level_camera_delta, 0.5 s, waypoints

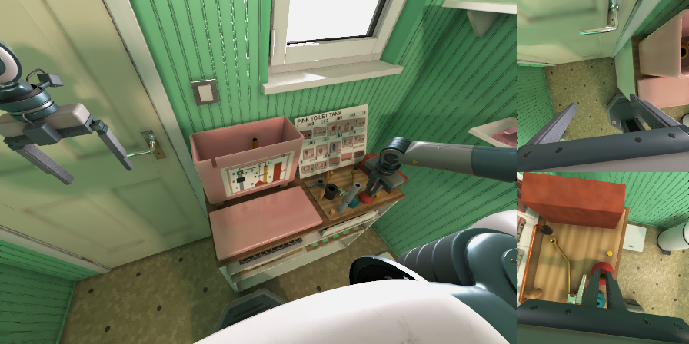R 489 621 436, 18 98 7, 37 -1 -93, 15. L -417 334 301, 0 100 0, 94 0 34, 128. Base. Head -20 48. Camera 1469, 0 75 67, 100 0 0

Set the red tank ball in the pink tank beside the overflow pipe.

R479337506501501500485 L500500500 B500500500
